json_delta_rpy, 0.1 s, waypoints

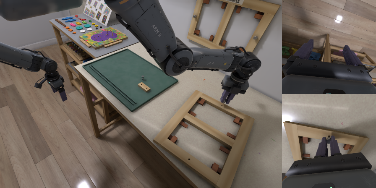R 533 -496 858, -1 0 -100, 41 -91 -1, 14. L 61 270 694, 0 0 -100, 0 100 0, 94. Base. Camera -162 -525 1395, 56 45 -69, 66 -75 6

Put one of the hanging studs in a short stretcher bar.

{"right": {"position": {"x": 0.0, "y": 0.0, "z": -6.0}, "rotation": {"roll": 0.1, "pitch": -0.7, "yaw": -0.3}, "grip": 0.09}, "left": {"position": {"x": 0.4, "y": -0.4, "z": -0.5}}}
